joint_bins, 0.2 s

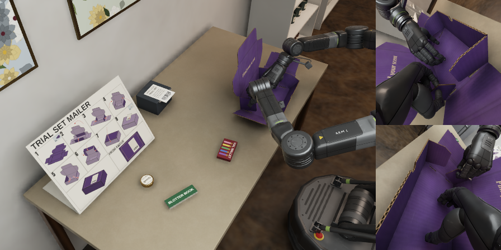R joints 69 28 -73 82 84 -55 -42, 539 -35 17, 16 0 -99, 11 99 1, 80, tips 15 -1 124, 21 94 125, 4 94 125, -12 95 122, -28 96 107. L joints 70 40 -71 89 85 -52 -53, 562 119 50, 35 2 -93, -7 100 -1, 0, tips 17 -36 106, 19 -50 108, 7 -44 65, -10 -41 58, -21 -40 53. Torso joints 243. Base. Camera 170 1196 1089, 38 -57 -73, -83 -55 0

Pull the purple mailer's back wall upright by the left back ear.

128 128 128 128 128 128 128 175 128 128 128 128 128 128 128 128 128 128 128 128 128 128 128 126 129 127 131 126 130 130 0 128 128 128 128 128 128 128 127 126 127 127 128 128 128 127 128 128 128 128
